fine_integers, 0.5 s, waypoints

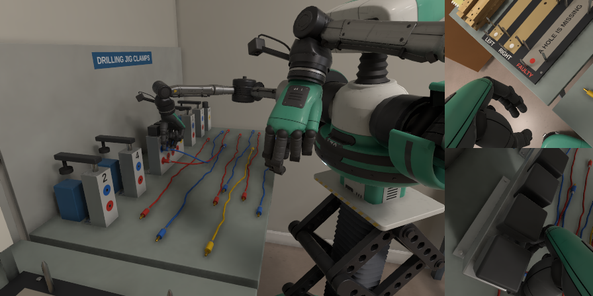R 522 -430 965, 21 32 -93, -54 -76 -38, 26, tips 15 27 124, 23 67 125, 7 67 125, -10 40 66, -21 39 59. L 343 138 1126, -15 -23 -96, -69 -67 27, 24, tips 15 -27 124, 24 -67 125, 7 -67 125, -10 -41 66, -21 -39 60. Base. Camera 555 529 1310, -24 -91 -35, -97 25 0
52189,-42967,96451,-26357,8359,-1433,2570,1542,2655,12419,2344,6721,12511,672,6729,12494,-985,4003,6557,-2139,3869,5917,34278,13814,112597,26427,-11096,-663,2431,1504,-2733,12444,2359,-6656,12550,654,-6673,12529,-964,-4051,6636,-2096,-3900,5968,0,0,0

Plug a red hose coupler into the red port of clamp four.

49009,-41027,99680,-26356,8361,-1437,2482,1537,2673,12418,2411,6706,12519,671,6637,12492,-988,4004,6601,-2115,3871,5920,34224,13807,112627,26427,-11097,-658,2458,1516,-2713,12447,2371,-6637,12559,657,-6634,12535,-967,-4056,6655,-2157,-3901,5993,-6,-2,-1
